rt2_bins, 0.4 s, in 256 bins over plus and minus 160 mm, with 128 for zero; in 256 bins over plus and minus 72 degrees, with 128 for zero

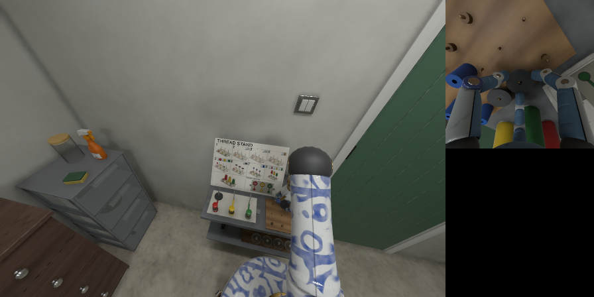R 529 -20 25, 0 0 -100, 94 35 0, 43, tips 0 -29 147, 26 15 146, -26 15 146. Base. Camera 21 177 785, 73 23 -65, 30 -95 0

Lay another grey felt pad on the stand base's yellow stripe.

0 127 129 138 128 128 128 206 128 131 126 124 126 126 132 126 126 128 128 128
